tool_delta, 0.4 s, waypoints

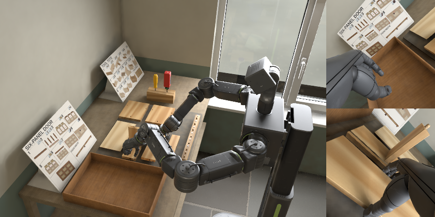R -31 1280 1411, 0 100 0, -96 0 27, 75, tips 12 -4 104, 18 83 105, 3 84 105, -11 84 102, -23 78 90. L -136 1094 1142, 0 100 -1, 96 -1 -28, 14, tips 13 -21 104, 13 -58 106, 5 -36 63, -9 -34 56, -18 -33 50. Base. Camera 2134, 1 58 81, 100 -2 0

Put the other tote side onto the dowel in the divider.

R500500416500499500486t500532500i499481502m500490500r500495501l500500500 L500500500500500500499t500500500i500500500m500500500r500500500l500500501 B501500500
